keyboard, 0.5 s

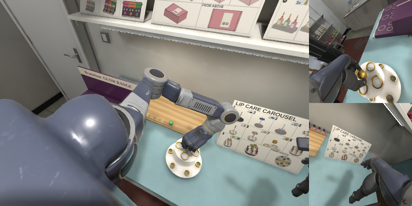R 417 411 111, 0 100 0, 77 0 63, 96, tips 15 -12 123, 21 106 124, 4 106 125, -13 107 122, -28 104 102. L 161 593 294, 0 100 0, 93 0 37, 13, tips 15 -27 124, 15 -66 125, 6 -45 63, -10 -42 56, -22 -42 51. Base. Head 51 46. Camera 788, 0 72 70, 100 0 0

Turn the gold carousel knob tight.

L> r6 z5 thumb -1 22 5 index -3 -22 5 ring 0 -1 -1
